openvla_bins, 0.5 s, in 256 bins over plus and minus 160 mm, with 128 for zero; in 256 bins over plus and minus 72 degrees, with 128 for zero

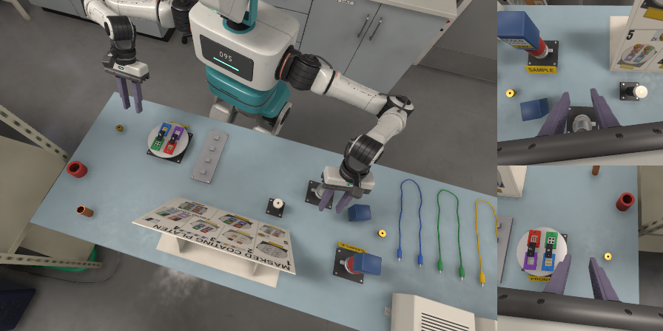R -410 -208 892, -17 70 69, -94 -33 10, 38. L 258 133 798, -9 66 75, -99 -13 -1, 44. Base. Camera 910, 4 -40 -92

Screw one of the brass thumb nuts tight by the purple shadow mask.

73 88 118 110 123 132 75 215 161 143 146 114 98 87 128 128 128
